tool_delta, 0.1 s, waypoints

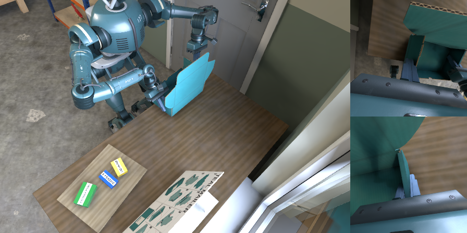R -2 957 708, 43 81 -40, -69 0 -73, 9. L 152 847 916, 4 96 -29, -67 -18 -72, 0. Base. Camera 986, 4 82 57, 100 -5 0

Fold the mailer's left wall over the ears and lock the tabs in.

R496501504501501500491 L500510502504503501500 B500500500
